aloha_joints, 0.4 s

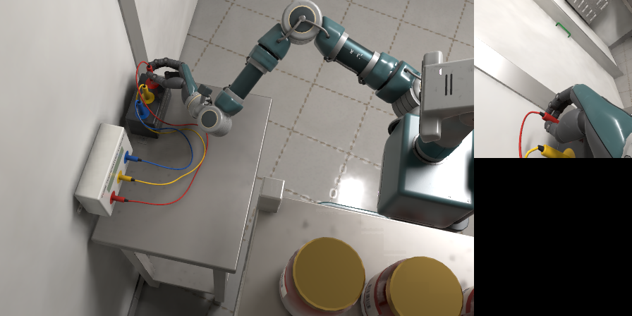R joints 103 21 -123 89 -159 95 29, 733 -139 148, 100 0 -3, 0 -100 -4, 8, tips 15 36 124, 24 59 125, 6 60 125, -10 43 56, -22 42 51. Torso joints 602. Base. Camera 392 528 1211, 6 -41 -91, -98 -22 3
[1.806, 0.367, -2.153, 1.546, -2.782, 1.662, 0.503, 0.09, 0.015, 0.036, 0.124, 0.024, 0.059, 0.125, 0.006, 0.060, 0.125, -0.010, 0.043, 0.056, -0.022, 0.042, 0.051, 0.602, 0.000, 0.000, 0.000]

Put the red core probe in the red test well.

[1.774, 0.362, -2.162, 1.537, -2.795, 1.661, 0.525, 0.00, 0.022, 0.081, 0.095, 0.021, 0.040, 0.116, 0.005, 0.033, 0.108, -0.010, 0.044, 0.056, -0.021, 0.041, 0.051, 0.602, 0.000, 0.000, 0.000]
